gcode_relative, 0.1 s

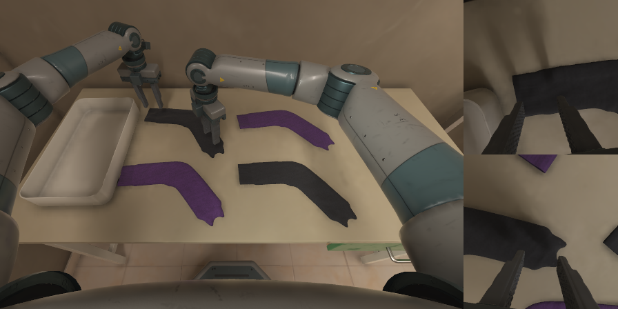R 595 73 874, 0 -1 -100, -82 -58 0, 50. L 761 320 868, 0 0 -100, -8 -100 0, 50. Base. Head 0 55. Camera 129 2 1422, 57 0 -82, 0 -100 0

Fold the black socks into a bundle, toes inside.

T1 G91 G1 X-0.2 Y-0.3 Z0.3
